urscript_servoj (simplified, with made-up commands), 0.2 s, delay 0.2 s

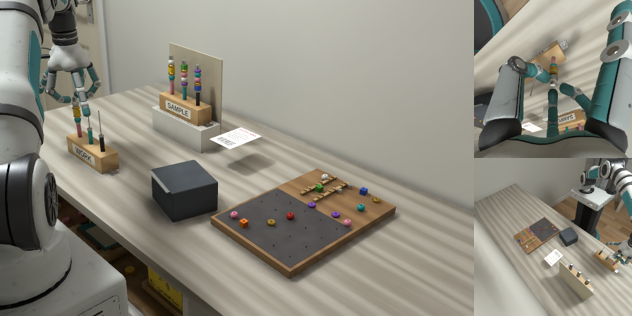R joints -56 49 58 -2 71 53, 461 572 152, 4 0 -100, 100 6 4, 22, tips 0 -20 133, 107 -35 134, 12 16 133, -11 15 132, -104 -34 136. Torso joints 615. Base. Camera -111 -565 622, 64 62 -46, 71 -70 3
servoj([-0.9706, 0.8482, 1.0186, -0.0364, 1.2452, 0.9244])
rq_move(219)
set_thumb([0.000, -0.020, 0.133])
set_index([0.107, -0.035, 0.134])
set_middle([0.012, 0.016, 0.133])
set_ring([-0.011, 0.015, 0.132])
set_little([-0.104, -0.034, 0.136])
set_torso([0.615])
set_base([0.000, 0.000, 0.0000])

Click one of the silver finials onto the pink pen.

rq_move(222)
set_thumb([0.000, -0.017, 0.133])
set_index([0.113, -0.037, 0.129])
set_middle([0.010, 0.014, 0.133])
set_ring([-0.010, 0.013, 0.132])
set_little([-0.113, -0.036, 0.129])
set_base([0.000, 0.000, -0.0001])
